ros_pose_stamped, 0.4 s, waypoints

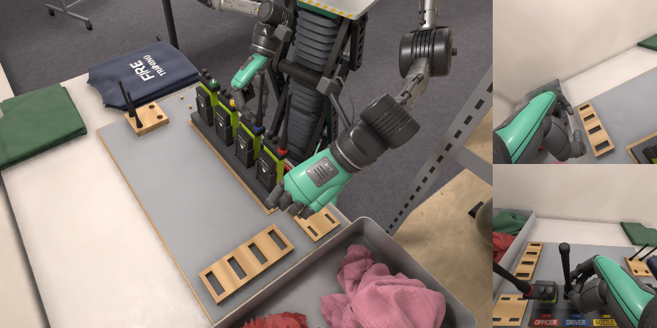R 416 92 230, 13 47 -87, 82 -55 -17, 4, tips 11 35 123, 26 60 126, 6 48 122, -9 40 58, -21 40 53. L 584 294 271, -7 -26 -96, -96 27 0, 18, tips 17 -24 107, 17 -70 108, 6 -43 74, -10 -40 66, -22 -39 60. Base. Camera 888 441 786, -48 -39 -79, -63 78 0
right_pose: {position: {x: 0.4159, y: 0.0916, z: 0.2303}, orientation: {x: -0.863, y: -0.438, z: -0.170, w: 0.185}}
right_gripper: {position: 0.0043}
right_thumb: {thumb_x: 0.0115, thumb_y: 0.0347, thumb_z: 0.1231}
right_index: {index_x: 0.0258, index_y: 0.0601, index_z: 0.1265}
right_middle: {middle_x: 0.0055, middle_y: 0.0480, middle_z: 0.1219}
right_ring: {ring_x: -0.0091, ring_y: 0.0400, ring_z: 0.0583}
right_little: {little_x: -0.0215, little_y: 0.0396, little_z: 0.0527}
left_pose: {position: {x: 0.5838, y: 0.2942, z: 0.2711}, orientation: {x: 0.600, y: -0.788, z: 0.083, w: 0.106}}
left_gripper: {position: 0.0181}
left_thumb: {thumb_x: 0.0171, thumb_y: -0.0237, thumb_z: 0.1065}
left_index: {index_x: 0.0168, index_y: -0.0702, index_z: 0.1076}
left_middle: {middle_x: 0.0061, middle_y: -0.0434, middle_z: 0.0743}
left_ring: {ring_x: -0.0099, ring_y: -0.0403, ring_z: 0.0657}
left_little: {little_x: -0.0215, little_y: -0.0389, little_z: 0.0597}
base: {forward: 0.0000, left: 0.0000, turn_left: 0.000}

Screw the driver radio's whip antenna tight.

right_pose: {position: {x: 0.4167, y: 0.0912, z: 0.2294}, orientation: {x: -0.867, y: -0.432, z: -0.167, w: 0.182}}
right_gripper: {position: 0.0256}
right_thumb: {thumb_x: 0.0138, thumb_y: 0.0233, thumb_z: 0.1232}
right_index: {index_x: 0.0246, index_y: 0.0689, index_z: 0.1255}
right_middle: {middle_x: 0.0055, middle_y: 0.0639, middle_z: 0.1240}
right_ring: {ring_x: -0.0093, ring_y: 0.0402, ring_z: 0.0605}
right_little: {little_x: -0.0205, little_y: 0.0390, little_z: 0.0549}
left_pose: {position: {x: 0.5851, y: 0.2939, z: 0.2711}, orientation: {x: 0.599, y: -0.789, z: 0.083, w: 0.107}}
left_gripper: {position: 0.0191}
left_thumb: {thumb_x: 0.0167, thumb_y: -0.0229, thumb_z: 0.1065}
left_index: {index_x: 0.0166, index_y: -0.0703, index_z: 0.1074}
left_middle: {middle_x: 0.0061, middle_y: -0.0434, middle_z: 0.0744}
left_ring: {ring_x: -0.0099, ring_y: -0.0403, ring_z: 0.0653}
left_little: {little_x: -0.0217, little_y: -0.0399, little_z: 0.0583}
base: {forward: -0.0001, left: 0.0002, turn_left: 0.001}
